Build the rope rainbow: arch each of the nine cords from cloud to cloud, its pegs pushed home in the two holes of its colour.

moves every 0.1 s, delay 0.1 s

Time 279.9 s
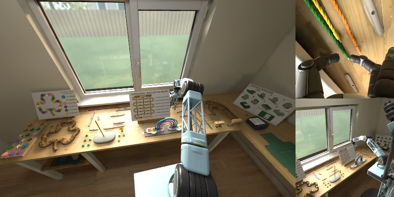C541 R588719484498600494469493405027t500474658i530625657m500524660r470623658e580599385

R500516500500501500500r500503497
R501517500r500503497
R501516500
R500513500
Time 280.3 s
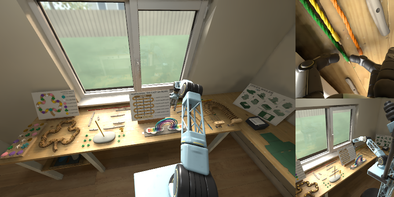C541 R588724484498600493468493405027t500474658i530625657m500524660r470623659e580603385

R500510500
R500505500
hold
hold
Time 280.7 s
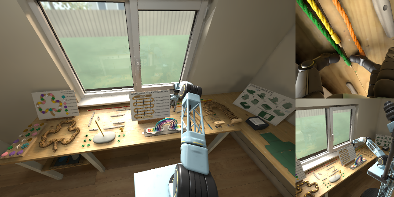C541 R588728484498600494468493405026t500474657i530625657m500524660r470622659e580606386

Rt500502501m500498501r500502498
Rt500504501m500496501
Rm500495500
Rt500504501m500495500r500503497
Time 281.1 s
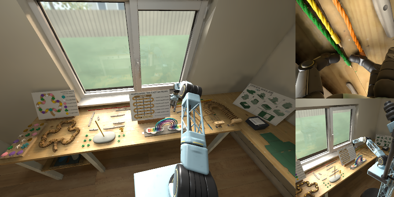C541 R588728484498600494468494405024t500475657i530625657m500523660r470621660e580605386

R500502499499500500500m500495500
Rt500503501m500495500
Rm500495500
Rt500503501m500495500
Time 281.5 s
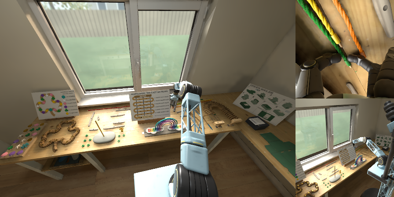C541 R588728484498600494468493405014t500479657i530625657m500517660r470621661e580606386

Rt500504500m500501500
Rt500504500
Rt500504500m500502499
Rt500504500
